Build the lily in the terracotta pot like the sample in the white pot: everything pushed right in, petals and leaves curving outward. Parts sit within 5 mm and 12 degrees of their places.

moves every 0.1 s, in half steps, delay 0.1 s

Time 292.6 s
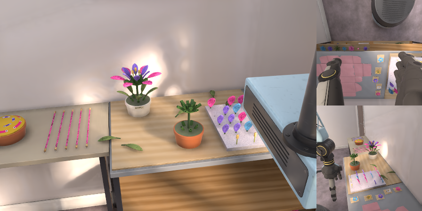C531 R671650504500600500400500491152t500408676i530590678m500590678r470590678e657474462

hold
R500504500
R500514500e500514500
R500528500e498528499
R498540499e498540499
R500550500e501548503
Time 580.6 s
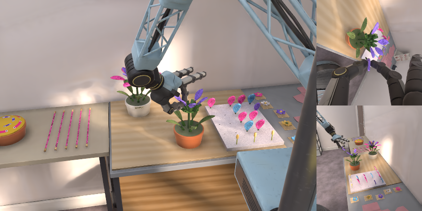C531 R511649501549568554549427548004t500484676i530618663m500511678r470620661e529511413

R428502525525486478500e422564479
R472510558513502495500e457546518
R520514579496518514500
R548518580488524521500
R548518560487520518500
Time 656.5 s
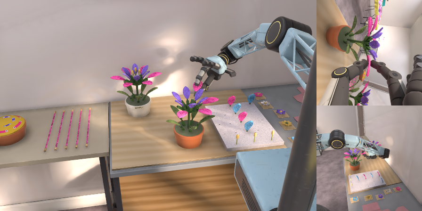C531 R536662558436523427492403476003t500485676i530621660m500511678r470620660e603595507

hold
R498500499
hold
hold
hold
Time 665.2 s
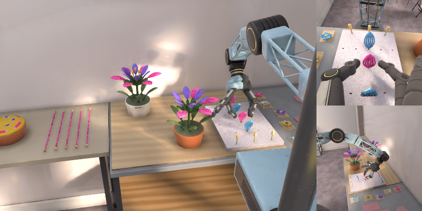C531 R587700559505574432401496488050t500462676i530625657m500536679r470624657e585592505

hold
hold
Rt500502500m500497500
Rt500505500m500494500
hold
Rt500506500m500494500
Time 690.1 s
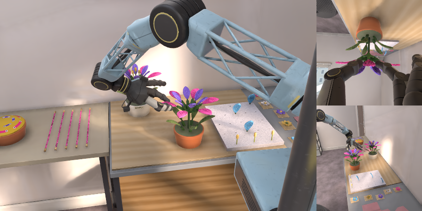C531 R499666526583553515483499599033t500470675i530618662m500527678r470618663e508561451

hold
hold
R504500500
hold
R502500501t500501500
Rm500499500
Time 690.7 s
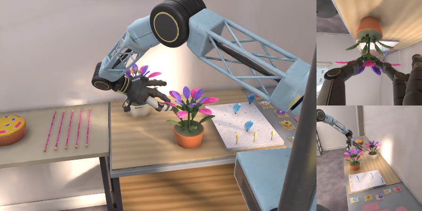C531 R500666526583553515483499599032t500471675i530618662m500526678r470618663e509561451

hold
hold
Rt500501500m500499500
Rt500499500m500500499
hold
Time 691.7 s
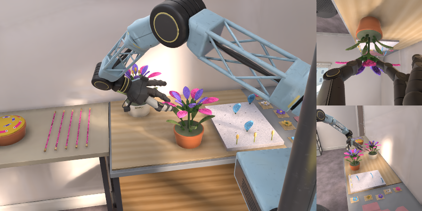C531 R500666526583553515483499599041t500467676i530618662m500531678r470618663e509561451

Ri500505495r500506496
Ri500504497r500504497
Ri500502498r500502498
R498498499
R496496498r500501499
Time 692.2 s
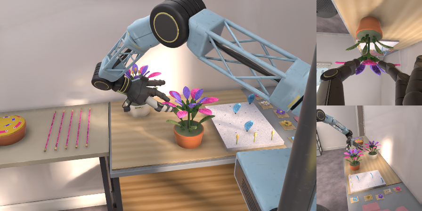C531 R500666526583553515483499599051t500462676i530625657m500536678r470623658e509561451

R490492498i500503497
R482488496r500503497
R477486497r500504497
R476484496
R479486497
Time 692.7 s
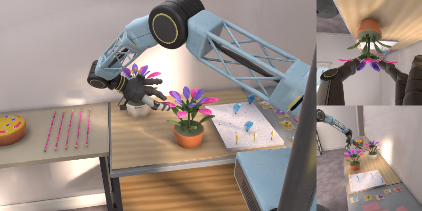C531 R496663526583553515483499599051t500462676i530623659m500536678r470623659e508562450

R486490498r500501499
R494496499
Re505500504
hold
R502498501
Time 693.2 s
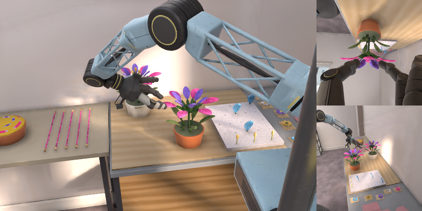C531 R493662525583553515483499599051t500462676i530623659m500536678r470625657e507563450

hold
hold
R495484498500498511500t500502500i500502498m500499500
R489468495498498523500t500505500m500495500
R503456493496500533500t500509500m500492500e545404487
R522458494496500540500t500511500m500489500e562388488
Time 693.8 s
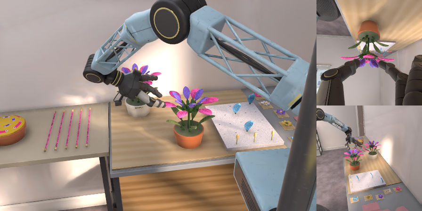C531 R491659525579559515482498598049t500463676i530622659m500535678r470625657e510556449

R530458496495500541500t500508500m500493500
R538460493495500541500t500502500i500501499m500497500r500497502
R549464493495500541500t500501500i500503497r500500499
R557468495495500541500t500503500i500503497m500497500r500501499
R563470495496502544500t500502500i500503497m500498500r500501499
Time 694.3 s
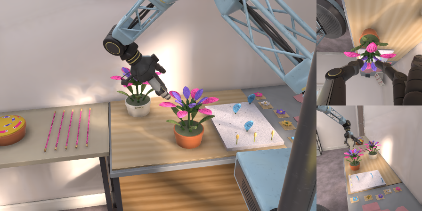C531 R499649523554583513482496598031t500472676i530621660m500526678r470622659e530528446

R573474493495502546500i500501499m500498500r500499502
R587478492495500546500t500502500i500504496m500499500r500501500e620416477
R596486490493500545500t500501500i500504496m500499500r500500501e606428468
R603498491494500543500t500502500i500503498m500498500r500498502e593442469
R605508494494500543500i500505496r500499500e582456477
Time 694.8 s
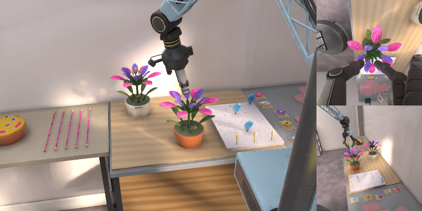C531 R519644521517598509484493598025t500475676i530620661m500524678r470625657e559505441

R605518494495502537500t500502500i500504497m500498500e570470490
R604528493495502531500t500501500i500503497m500500501r500501499e557484504
R602542493497500523500t500501500i500501499m500498500e549496517
R604558493499500513500m500499500e545506533
R604574493r500504496e542518549
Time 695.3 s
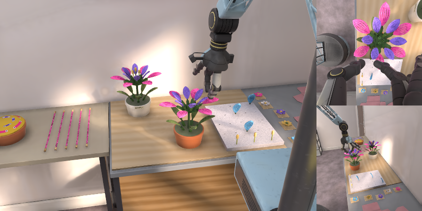C531 R544650519487599506486492599022t500476676i530624657m500522678r470621660e576498439

R595590492e539528561
R585602492r500503497e537540573
R573610493r500504496e540550583
R559610495500500500500e541558586
R539600495
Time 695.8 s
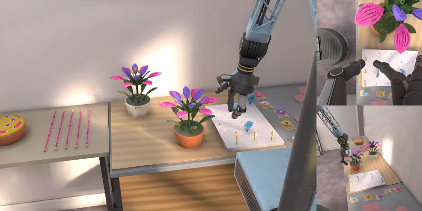C531 R568674518485599506486492599021t500477676i530625657m500521678r470621660e587506456

R523580497
R512554499
R504532500
R500514500
hold
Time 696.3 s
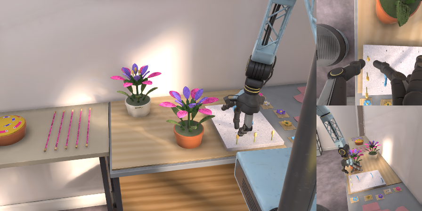C531 R574693518485599505486493599021t500477676i530625657m500521678r470621660e593518471

hold
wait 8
R498504499
R498512499
R498518499
R500522500
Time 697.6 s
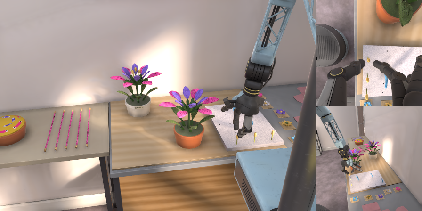C531 R574694517485599505486492599021t500477676i530625657m500521678r470621660e593519472

R500522500
R501522498
R501518498
R500512500
hold
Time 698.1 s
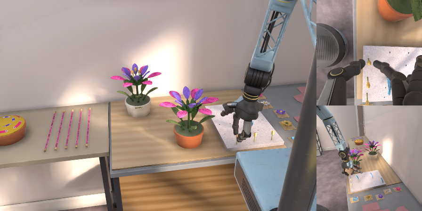C531 R574700517485599505486493599021t500477676i530625657m500521678r470621660e594523476

hold
hold
Rt500503500m500497500r500503497
Rt500505500m500495500
hold
Rt500505500m500495500
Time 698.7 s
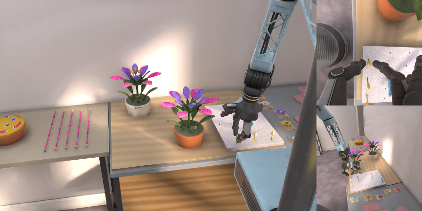C531 R574701517485599506486492599015t500479676i530625657m500518678r470621661e595524476

Rt500505500m500495500
Rm500495500
Rt500505500m500495500
Rt500501500i500499501m500497499
Rt500501499i500497503r500502498
Ri500496503r500501499
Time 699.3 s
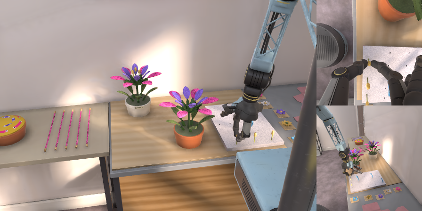C531 R574700517485599506486492599006t500484676i530625657m500514679r470620661e595524476

Ri500496503r500500499
hold
Ri500496503r500502499
R500496500
R500486500
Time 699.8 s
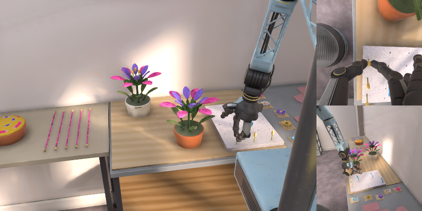C531 R574701517485599506486492599007t500483676i530620661m500513678r470616664e595524476

R500472500i500498502r500501499
R500458500r500498502
R500446500
R500436500
R500438500r500501499
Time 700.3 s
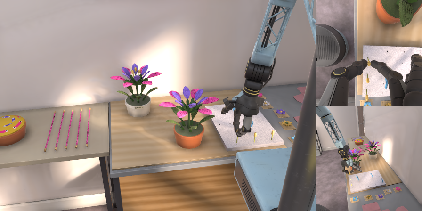C531 R574692517485599506486492599007t500483676i530616664m500513678r470618663e593517470

R500452500
R502472501
R501488503
hold
hold
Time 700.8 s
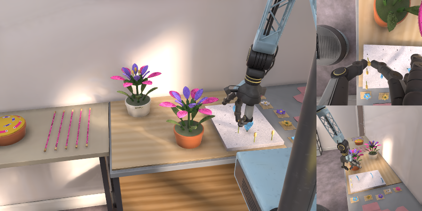C531 R574682517485599506486492599007t500483676i530616664m500513678r470616664e592510462

hold
R498478499501500503500
R494452499505498504500
R487420501507494503500
R476402500508490501500
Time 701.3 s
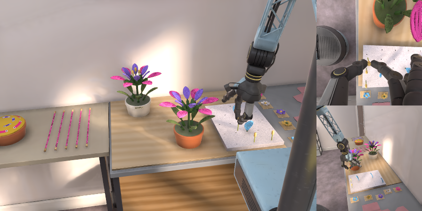C531 R573677518484598507486491599007t500483676i530616664m500513678r470616664e593507459

R461390505508486501500
R449388506509482500500
R439394510511478496500
R426404509510474493500
R412416511509472489500
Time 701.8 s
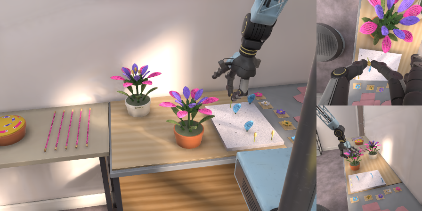C531 R562650519483598513472482594007t500483676i530616664m500513678r470616664e590494437

R399432515508470486500
R387456518506470485500
R382482520503472484500e432518509
R384514521500474485500e421532531
R392542518498478486500
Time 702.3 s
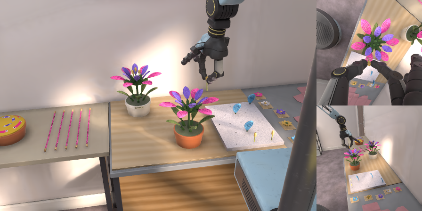C531 R536635522491598516447482583007t500483676i530616664m500513678r470616664e578493430

R423562516496486489500
R457568514493494495500
R485556509493500501500
R499538506493502506500
R504518502
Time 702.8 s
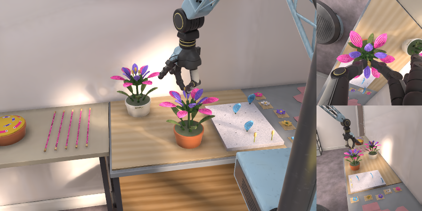C531 R518648526497599510437491577007t500483676i530616664m500513678r470616664e563504443

hold
R501500498
hold
hold
hold
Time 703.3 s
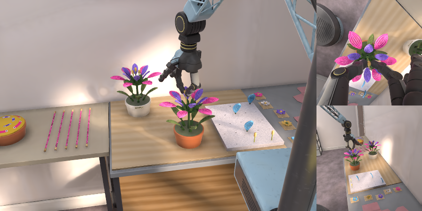C531 R519651526495600508438491578007t500483676i530616664m500513678r470616664e564505445

hold
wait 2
R499504502
R499508502
R501508503
R502506501
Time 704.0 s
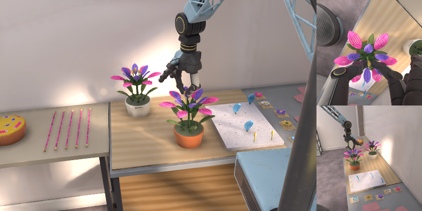C531 R519652526495600508438491578007t500483676i530616664m500513678r470616664e563506445

R502506501
R500506500
R502506501
R502504501
R502504501
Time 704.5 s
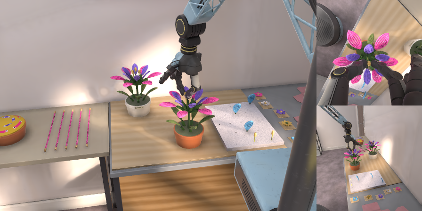C531 R519653527495600508438491578007t500483676i530616664m500513678r470616664e563507446

R498504499
R499504497
R500502500
hold
R502500501
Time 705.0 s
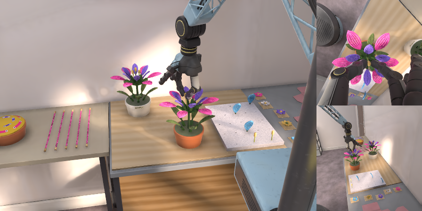C531 R519654527495600508438491578007t500483676i530616664m500513678r470616664e563507447

hold
hold
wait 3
R502506501
R502514501
R502516501
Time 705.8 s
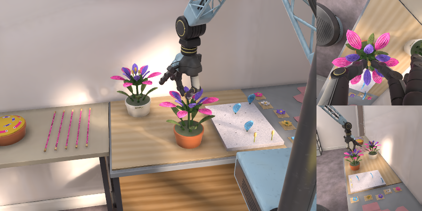C531 R519655527495600508438490578007t500483676i530616664m500513678r470616664e563507447

R502512501
R502506501
hold
hold
Rt500501500m500499499r500502499
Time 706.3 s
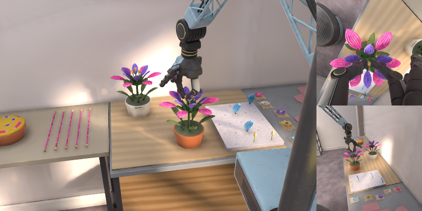C531 R520657527495600508438491578006t500484675i530616664m500513678r470616664e562508449

Rt500499500m500499500r500501500
Rm500501500
hold
Rt500499500m500502500r500499501
Rt500498500
Rt500495500i500501500m500505500r500501499
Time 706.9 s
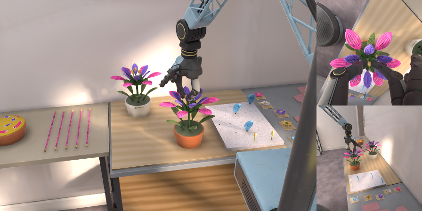C531 R520657527495600508438491578009t500482676i530616664m500515678r470616665e562508449

Rt500494500i500504496m500506500r500505496
Ri500506495r500507494
Rr500507494
Ri500503497
Ri500505496r500503497
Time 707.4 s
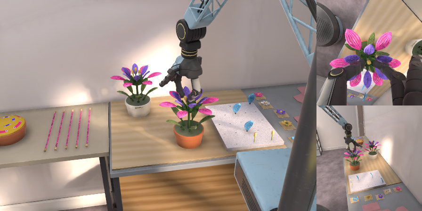C531 R520658527495600508438491578021t500477676i530618663m500521678r470621660e562508449

R500498500i500505496r500503497
R500496500i500508492r500503497
R499490497i500505496r500505496
R499484497
R499478497r500503497
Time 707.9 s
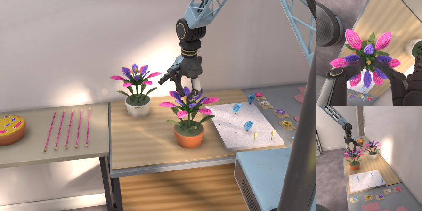C531 R519657527495600508438491578021t500476676i530623658m500521678r470621660e562508448

R498478499
R498482499
R498488499
R498494499
hold
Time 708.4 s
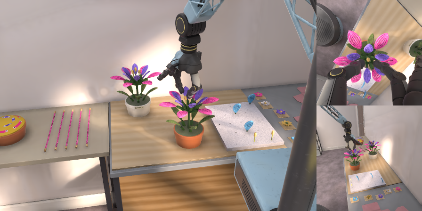C531 R519652526495600508438490577021t500476676i530625657m500521678r470625657e563506446

hold
hold
R512480497501498503500
R527464492499496506500
R561470490497494512500e548472482
